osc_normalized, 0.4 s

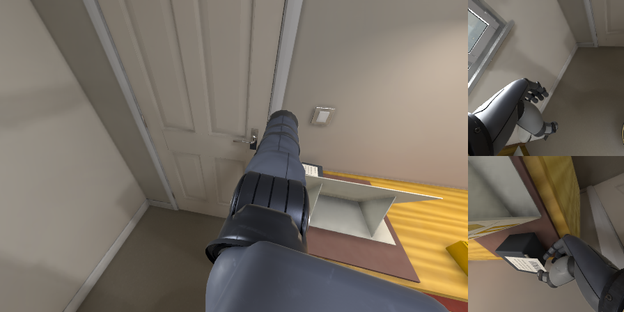R -34 -786 928, -86 -52 0, 0 0 -100, 14, tips 15 26 124, 15 67 125, 6 43 75, -10 40 66, -21 39 60. L 435 132 1023, -2 8 -100, -92 38 5, 58, tips 15 -10 124, 21 -83 125, 4 -83 125, -13 -83 122, -28 -86 109. Base. Head -72 40. Camera 77 -81 1552, 24 -73 -64, -95 -31 0

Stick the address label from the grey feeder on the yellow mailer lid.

[-0.077, -0.048, 0.004, 0.000, 0.000, 0.000, 0.70, 0.000, 0.000, 0.000, 0.000, 0.000, 0.000, 0.000, 0.000, 0.000, 0.000, 0.000, 0.000, 0.000, 0.000, 0.000, 0.000, 0.000, 0.000, 0.000, 0.000, 0.000, -0.21, 0.000, 0.000, 0.000, 0.000, 0.000, 0.000, 0.000, 0.000, 0.000, 0.000, 0.000, 0.000, 0.000, 0.000, 0.000, 0.000, 0.000, 0.000, 0.000, 0.000]
